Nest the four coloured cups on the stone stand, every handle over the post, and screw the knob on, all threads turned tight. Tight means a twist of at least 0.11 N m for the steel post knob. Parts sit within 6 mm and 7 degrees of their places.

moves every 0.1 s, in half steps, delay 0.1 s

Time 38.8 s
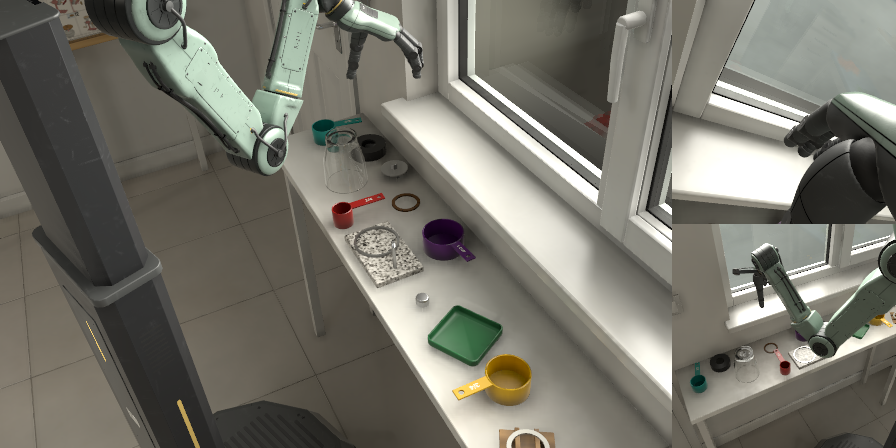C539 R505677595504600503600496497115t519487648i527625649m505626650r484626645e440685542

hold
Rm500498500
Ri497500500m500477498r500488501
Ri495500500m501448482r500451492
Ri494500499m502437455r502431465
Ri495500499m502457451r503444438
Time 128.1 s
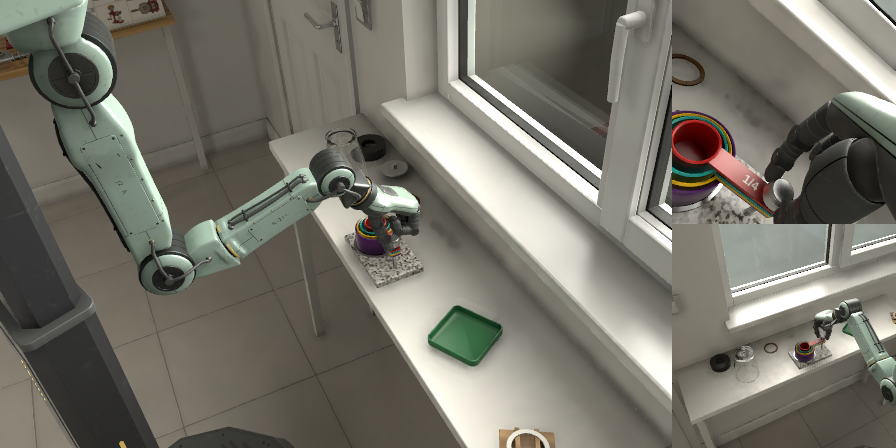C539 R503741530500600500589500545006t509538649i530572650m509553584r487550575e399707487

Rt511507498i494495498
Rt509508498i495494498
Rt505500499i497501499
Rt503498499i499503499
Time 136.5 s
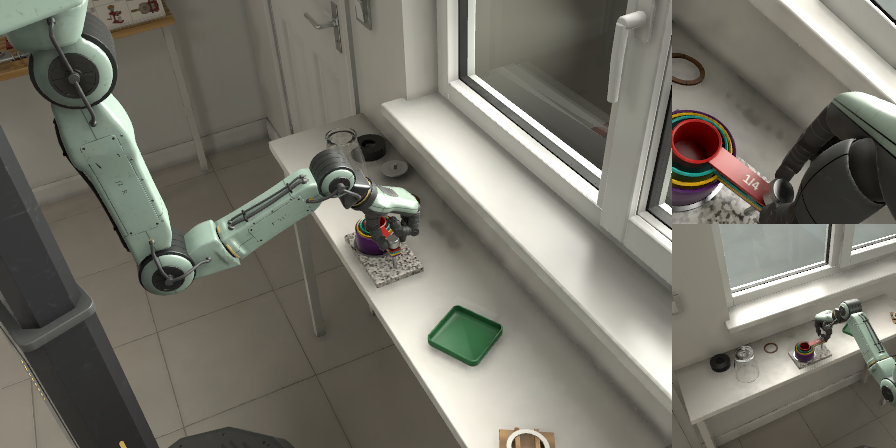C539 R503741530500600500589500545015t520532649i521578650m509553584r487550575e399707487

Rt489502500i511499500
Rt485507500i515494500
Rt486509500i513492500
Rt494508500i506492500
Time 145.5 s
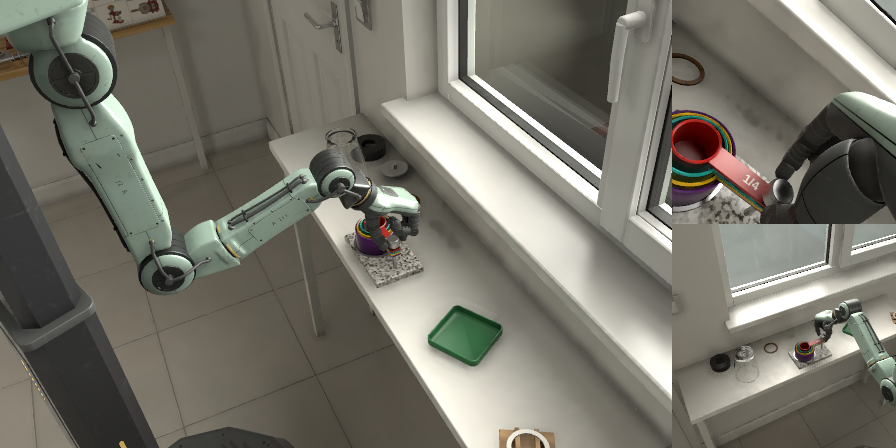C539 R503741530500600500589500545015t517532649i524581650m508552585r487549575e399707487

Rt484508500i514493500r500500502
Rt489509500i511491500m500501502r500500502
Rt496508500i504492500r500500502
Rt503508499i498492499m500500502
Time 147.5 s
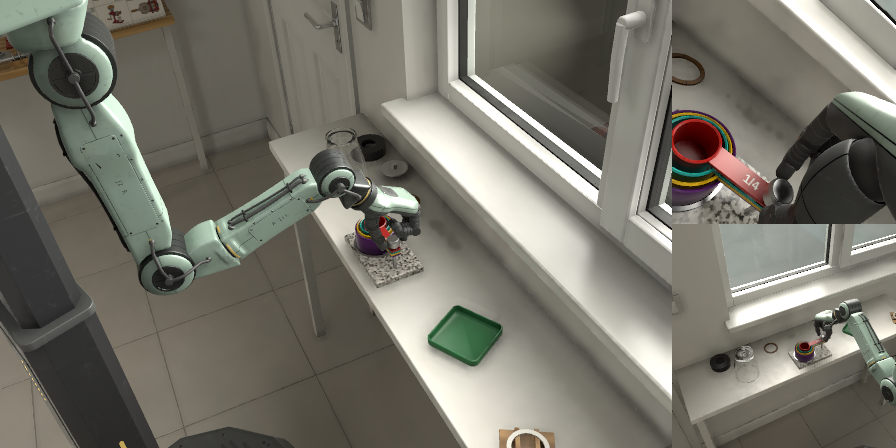C539 R503741530500600500589500545016t516532649i525581651m508553589r487549580e399707487

Rt484509500i515491500
Rt492509500i508491500
Rt500509500i499492499
Rt506509499i495493498
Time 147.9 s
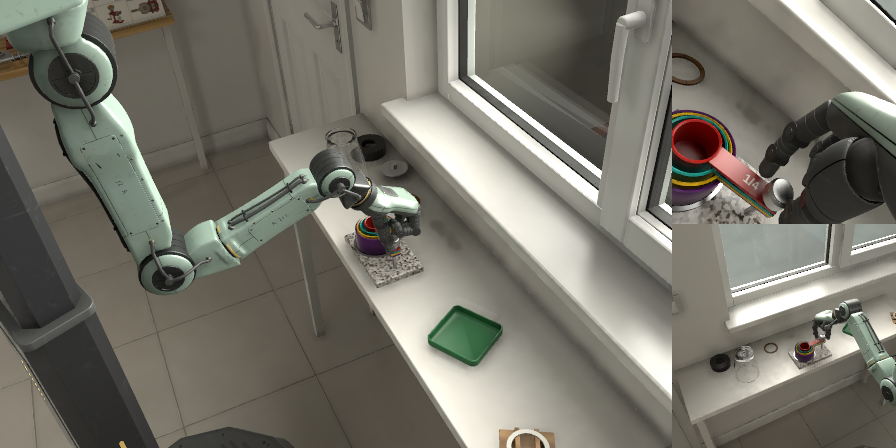C539 R503741530500600500589500545002t501541649i539570651m508553589r487549580e399707487

Rt507508499i495494498
Rt507505500i497497499
Rt507503500i496498499
Rt508502500i495499499
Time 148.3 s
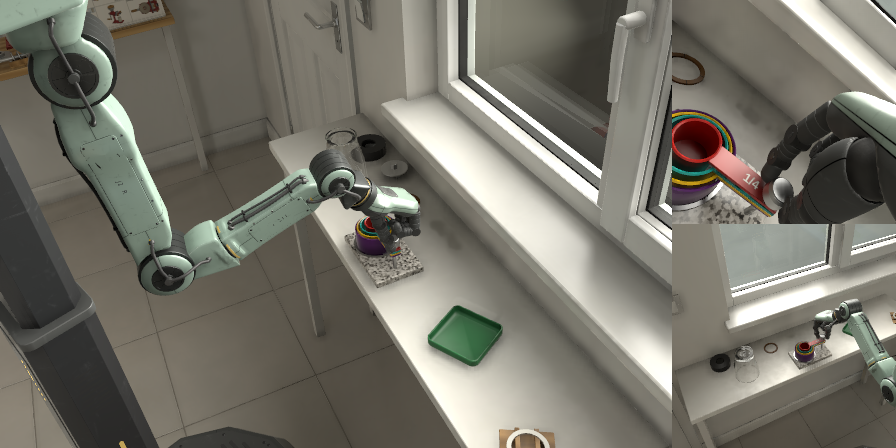C539 R503741530500600500589500545001t503542649i535570650m508553589r487549580e399707487

Rt510502499i494499499
Rt511503499i493498499
Rt512503499i493498499
Rt512505498i493497498
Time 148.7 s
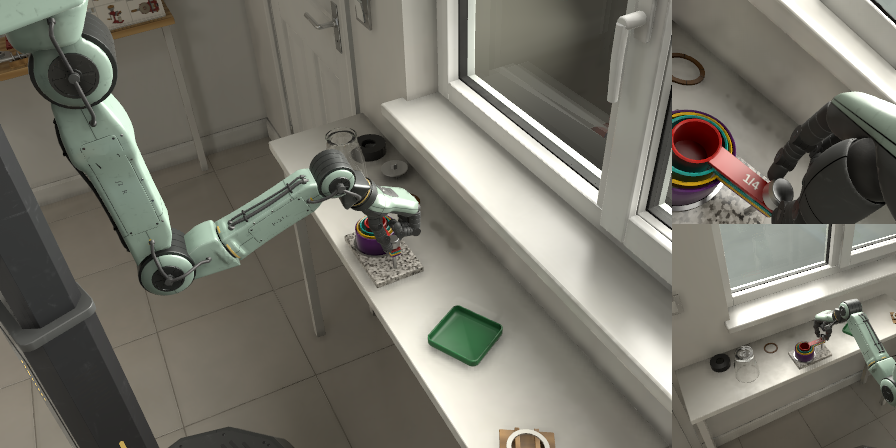C539 R503741530500600500589500545008t511536649i527575651m508553589r487549580e399707487

Rt511506498i495496498
hold
Rt503499500i498503500
Rt502496500i499505500
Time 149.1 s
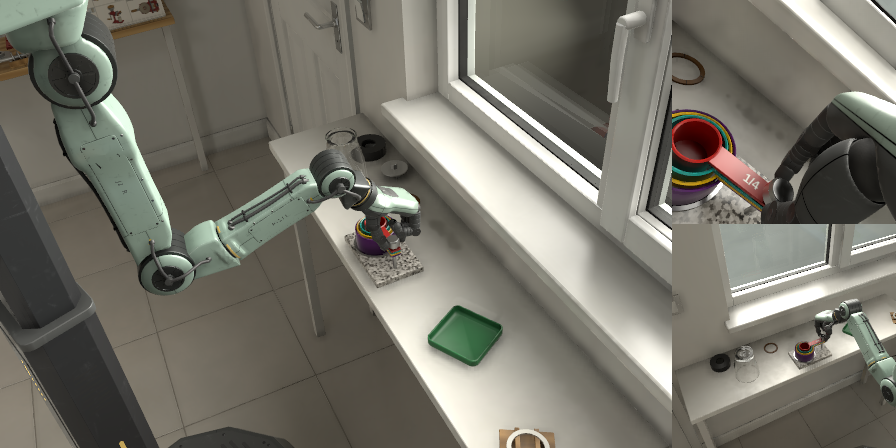C539 R503741530500600500589500545011t519535649i521577650m508553589r487549580e399707487

Rt499497500i500505500
Rt492499500i507502500
R500502500t485504500i514496500
Rt483508500i516492500
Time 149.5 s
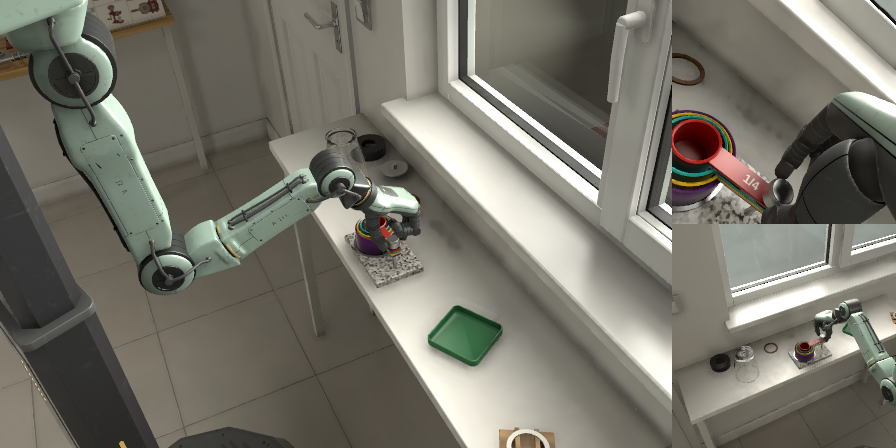C539 R503741530500600500589500545015t511533649i529580651m508553589r487549580e399707487

Rt489510500i511491500
Rt497509499i503492499
Rt504509499i497492499
Rt507508500i495493499
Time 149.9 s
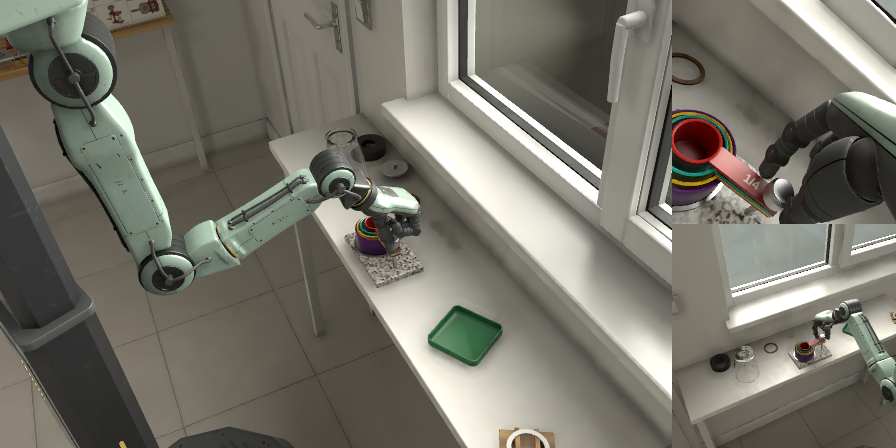C539 R503741530500600500589500545000t501542649i538569650m508553589r487549580e399707487

Rt507505500i496496499
Rt507504500i496497499
Rt508503500i496498499
Rt509502499i494499498
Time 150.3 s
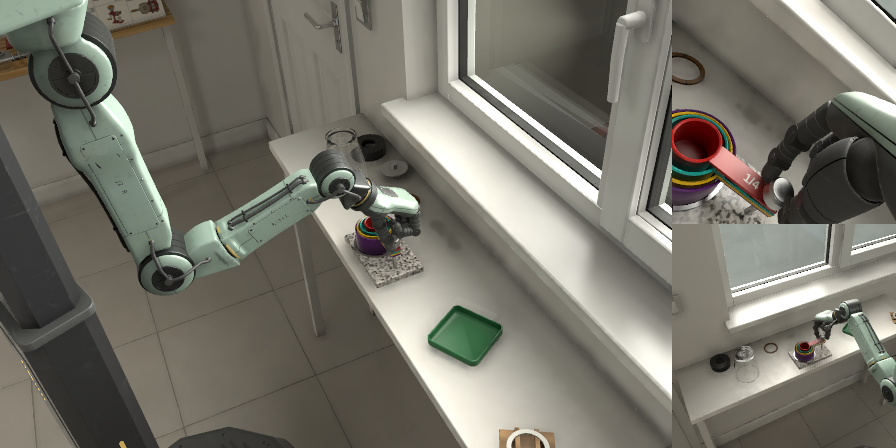C539 R503741530500600500589500545001t504541649i534570651m508553589r487549580e399707487

Rt511502499i493499498
Rt512503499i492499499
Rt512504499i493497499
Rt511505499i494496499
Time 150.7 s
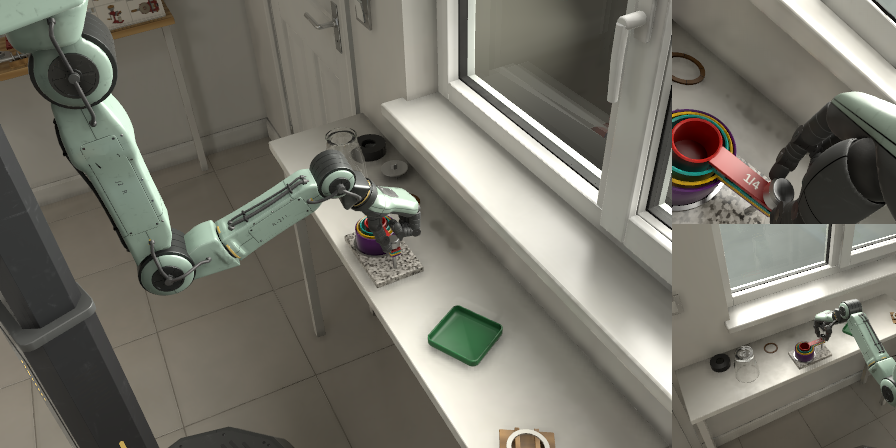C539 R503741530500600500589500545009t513536649i525575651m508553589r487549580e399707487

Rt510506498
Rt506499500i498502500
Rt504497500i499505500
Rt502497500i499505500
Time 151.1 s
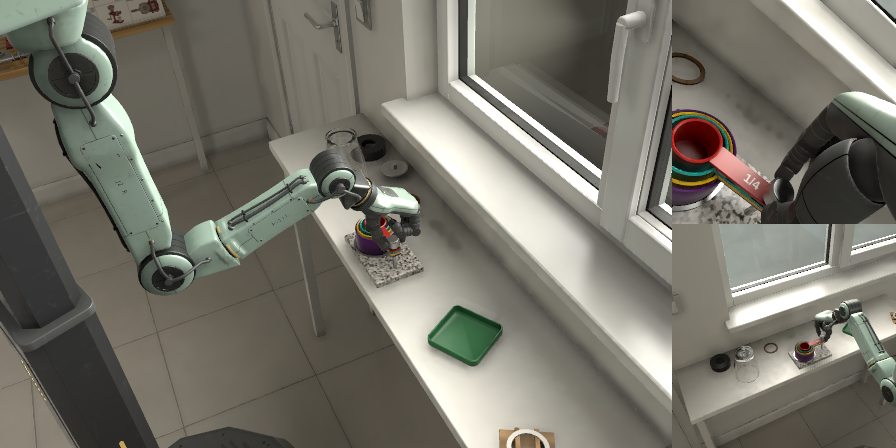C539 R503741530500600500589500545013t520533649i521578651m508553589r487549580e399707487

Rt495498500i504503500
Rt487502500i511499500
Rt483507500i516494500
Rt486509499i514491499
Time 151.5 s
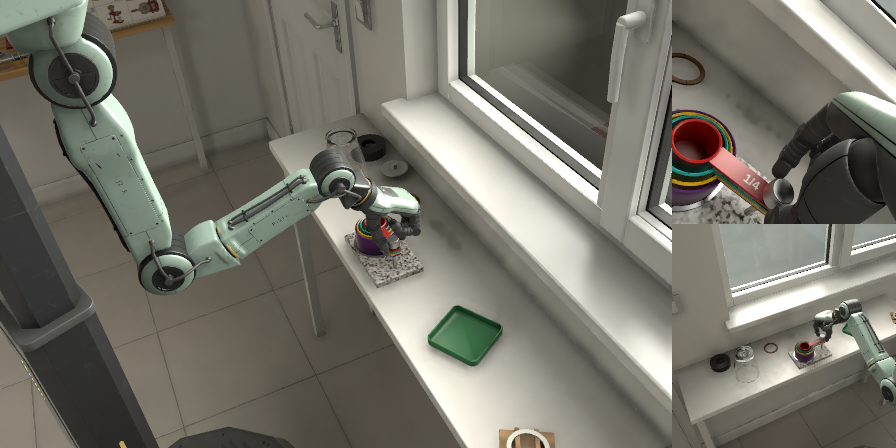C539 R503741530500600500589500545012t507534650i532578651m508553589r487549580e399707487

Rt494509499i506492499
Rt502508499i499492499
Rt506508500i495493499
Rt507505500
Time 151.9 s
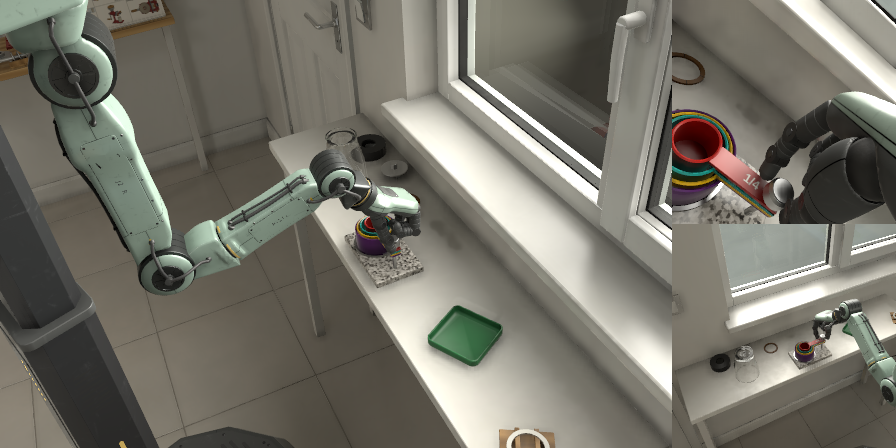C539 R503741530500600500589500545000t503543649i537568650m508553589r487549580e399707487

Ri496497499
Rt507503500i496498499
Rt509502500i495499499
Rt511502499i494500499
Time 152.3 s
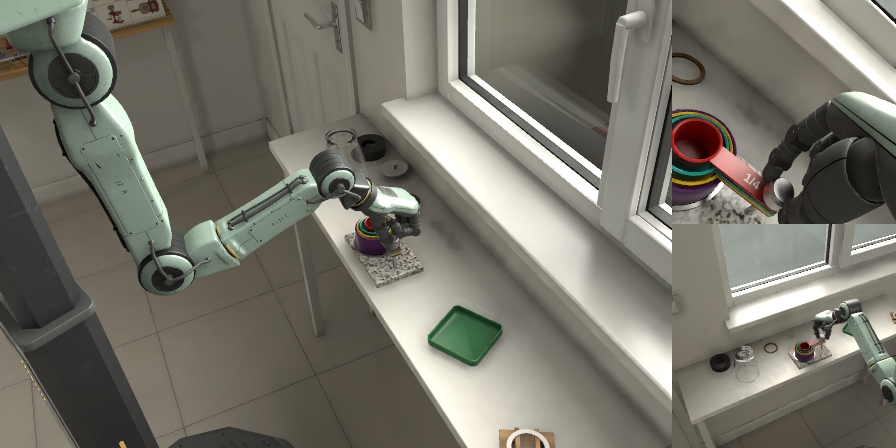C539 R503741530500600500589500545001t504541649i533570650m508553589r487549580e399707487

Rt513502499i493500499
Rt513503499i492499499
Rt514504499i493497499
Rt513505499i495496499
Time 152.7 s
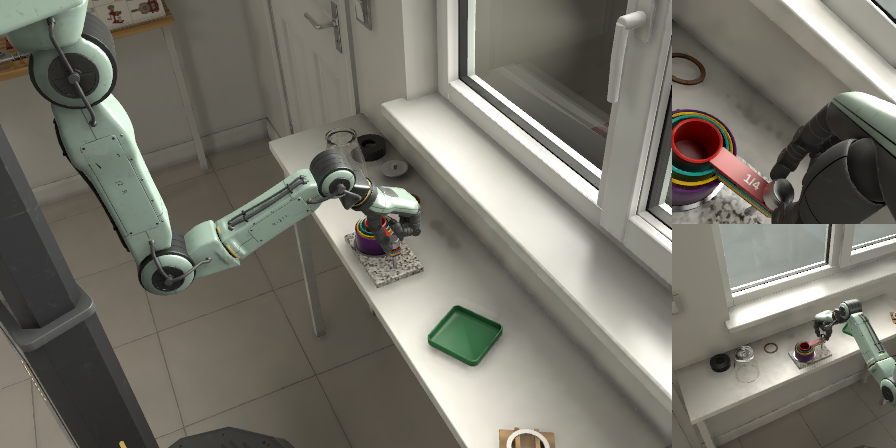C539 R503741529500600500589500545008t511537649i523576651m508553589r487549580e399707487

Rt510499500i497501500
Rt508497501i498504500
Rt505496500i499506500
Rt498497500i502504500
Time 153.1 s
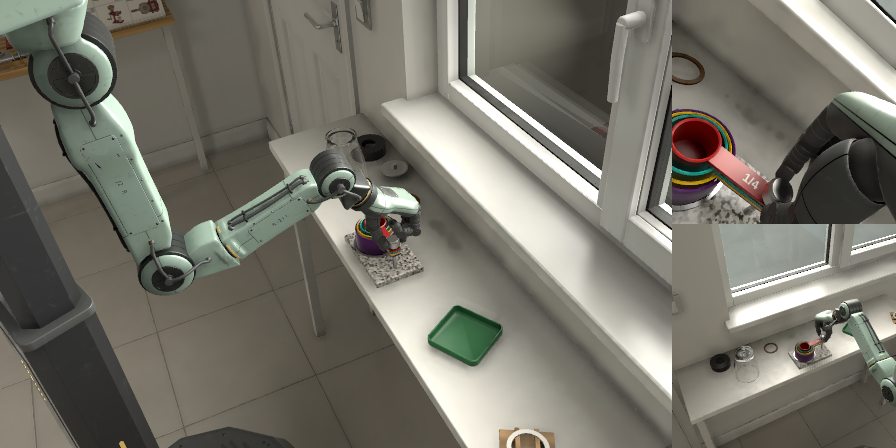C539 R503741530500600500589500545014t520533649i520579651m508553589r487549580e399707487

Rt491500500i509501500
Rt484505500i515495500
Rt483509500i515491500
Rt490510500i509491500
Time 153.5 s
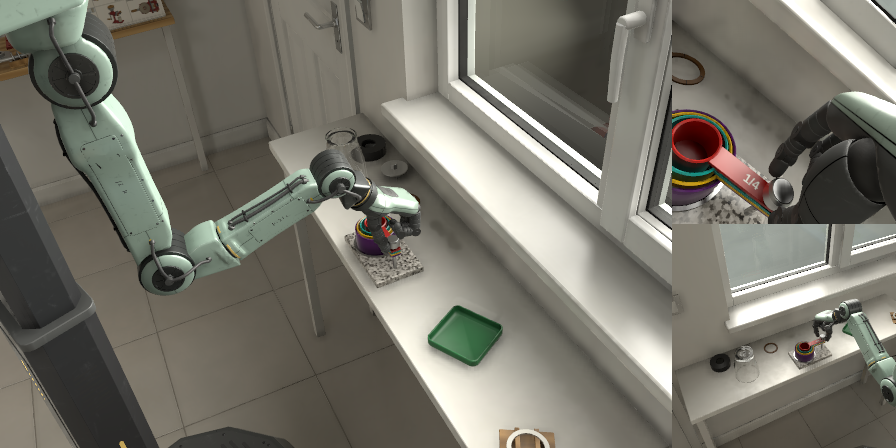C539 R503741530500600500589500545010t504536650i536576651m508553589r487549580e399707487

Rt499509499i501492499
Rt505509499i496493498
Rt507508499i495493498
Rt507504500i497497499
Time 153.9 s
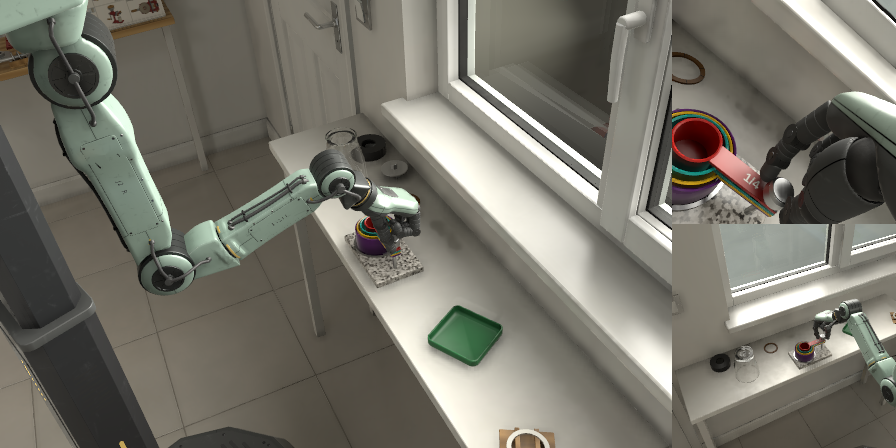C539 R503741530500600500589500545000t502543649i536569650m508553589r487549580e399707487

Rt507503500i497497499
Rt508503500i496498499
Rt509503500i495499499
Rt510502500i494499499
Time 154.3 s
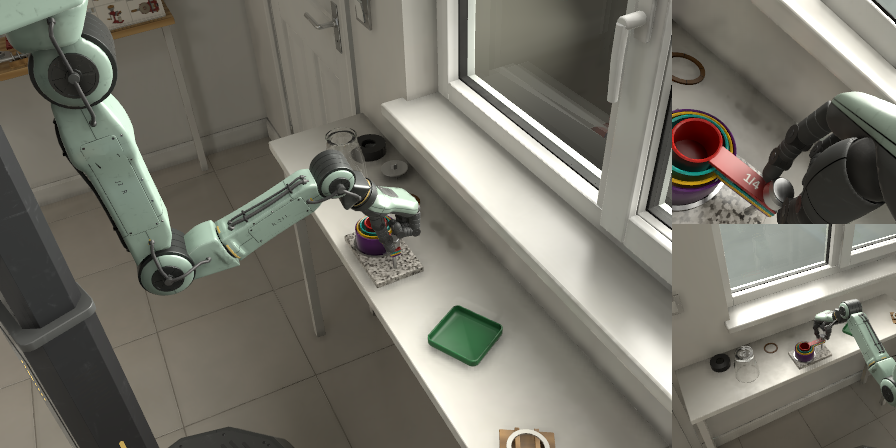C539 R503741530500600500589500545002t505541649i533571650m508553589r487549580e399707487

Rt511502499i494499499
Rt511503499i494498499
Rt511504499i495497499
Rt511505499i496497498
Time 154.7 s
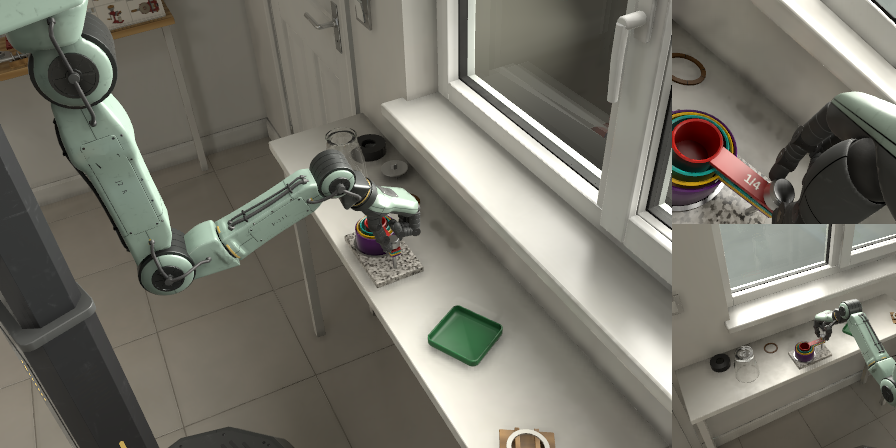C539 R503741530500600500589500545008t509537649i526575651m508553589r487549580e399707487

Rt508504499i498497498
Rt506499500i500502499
Rt504495500i501505500
hold
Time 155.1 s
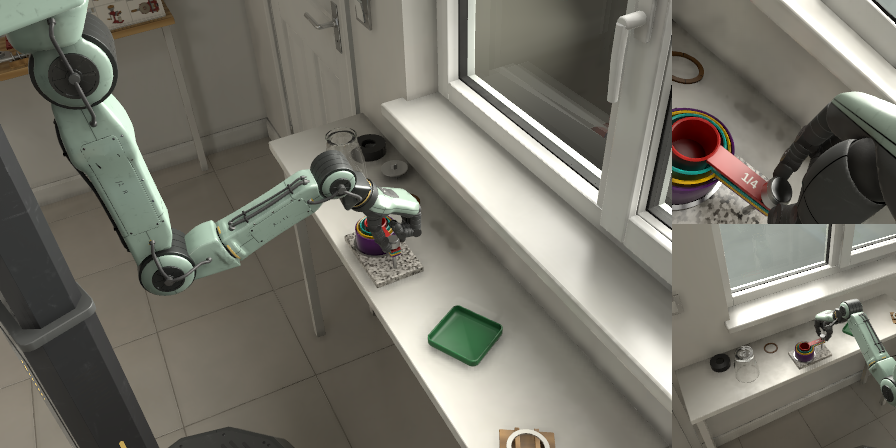C539 R503741530500600500589500545013t515534649i524578650m508553589r487549580e399707487

Rt502498500i499503500
Rt502499500i498502500
Rt503499500i498501500
Rt499500500i501500500
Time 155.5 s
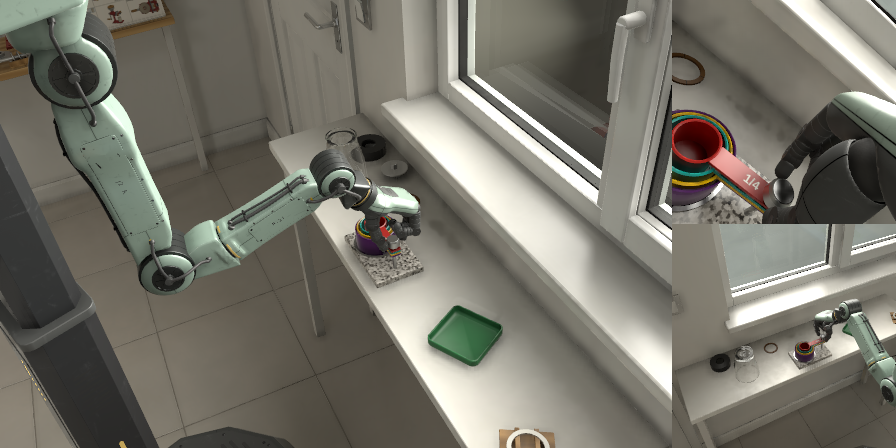C539 R503741530500600500589500545017t517532649i523581650m508553589r487549580e399707487

Rt501500500i499500500
Rt502499500i497500500r500499500
hold
R500496500t501496500i498503500
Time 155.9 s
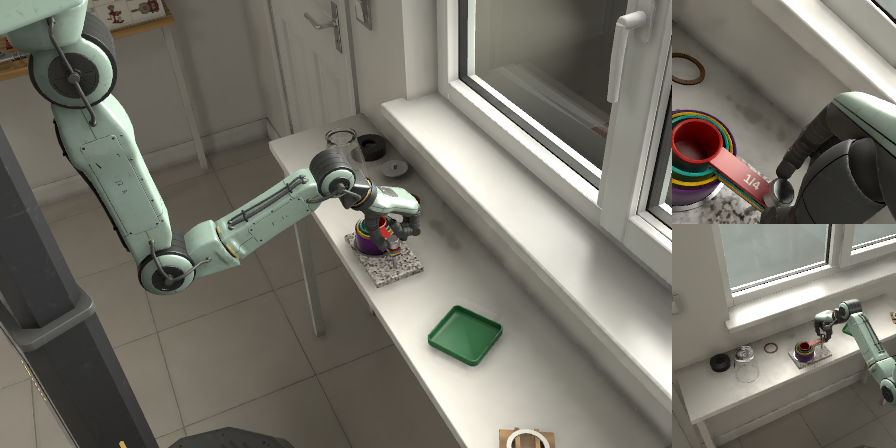C539 R503741530500600500589500545017t519531649i520582650m508553589r487549580e399707487

R497488499t500493500i499506500
R494476499502500496500t500492500i499508500
R488462496504500491500
R480454491506500487500
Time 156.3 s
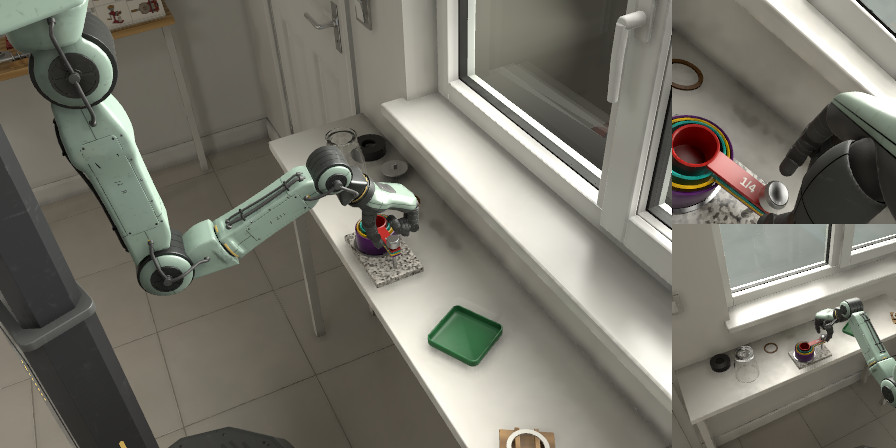C539 R502736529503600502589496545029t519523649i519589650m508553589r487548580e397707487

R476454487507500484500i500501500
R474462488508500486500
R478474490505500490500
R487484494503500493500
